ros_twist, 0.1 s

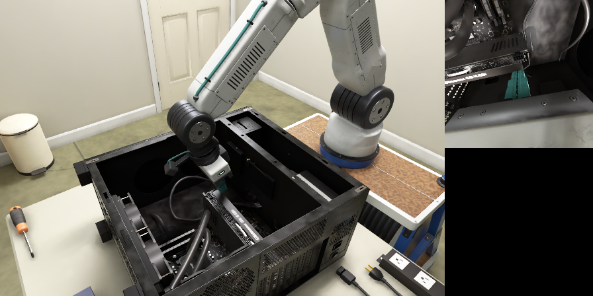R 706 -82 168, -31 2 -95, -7 -100 0, 1. Camera 1045 389 721, -47 -65 -60, -80 59 -1

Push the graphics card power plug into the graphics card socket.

twist: {linear: {x: 0.007, y: -0.025, z: 0.007}, angular: {x: -0.03, y: -0.03, z: -0.22}}
gripper: {position: 0.028}
